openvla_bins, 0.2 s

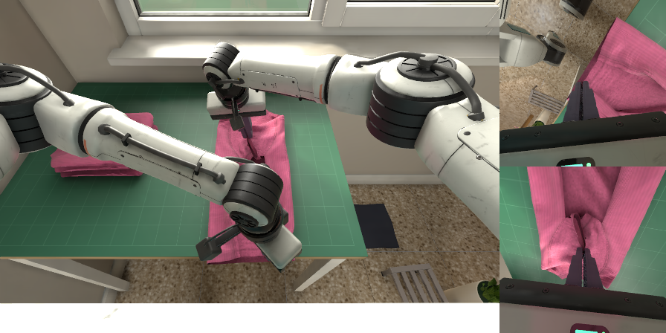R -7 -96 662, 15 33 93, -99 6 14, 4. L 41 181 491, 14 57 81, -64 -57 51, 3. Base. Head 0 55. Camera 1296, 0 -57 -82

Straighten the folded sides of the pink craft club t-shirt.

123 128 129 130 128 129 10 126 128 128 128 128 128 0 128 128 128 128 128
